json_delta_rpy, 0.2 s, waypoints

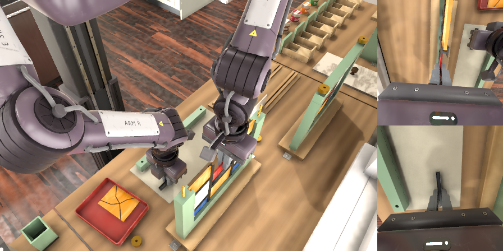R 308 -57 17, 0 0 -100, 100 0 0, 8. L 446 9 178, 0 1 -100, -100 0 0, 3. Base. Camera 615 -325 766, -41 48 -77, 76 65 0

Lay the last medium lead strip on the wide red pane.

{"right": {"position": {"x": 0.0, "y": 0.2, "z": 0.5}, "rotation": {"roll": 0.2, "pitch": -0.2, "yaw": 0.0}, "grip": 0.00}, "left": {"position": {"x": 0.8, "y": -0.4, "z": -21.7}, "rotation": {"roll": -0.4, "pitch": -0.3, "yaw": 0.7}, "grip": 0.00}}
